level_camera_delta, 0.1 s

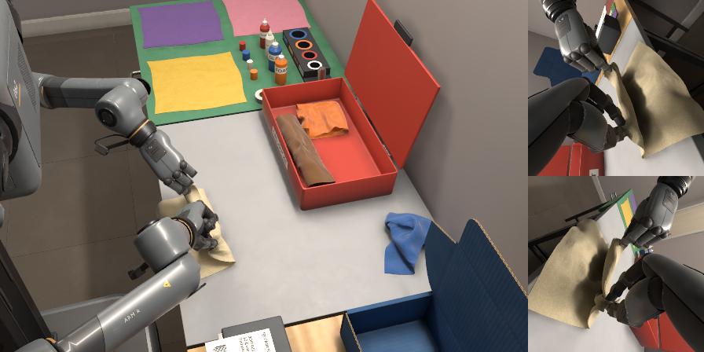R -101 900 693, 51 84 19, -22 -8 97, 0, tips 15 39 123, 24 54 125, 6 45 63, -14 43 56. L -163 901 841, 48 85 20, -50 9 86, 0, tips 17 -39 122, 24 -54 123, 6 -45 63, -14 -43 56. Base. Camera 971, 0 72 69, 100 -1 0

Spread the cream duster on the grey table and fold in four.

R485512494504499492501t503508497i499491496m500500500r500500500 L481512492504499491500t501494498i500505498m500500500r500500500 B500500500
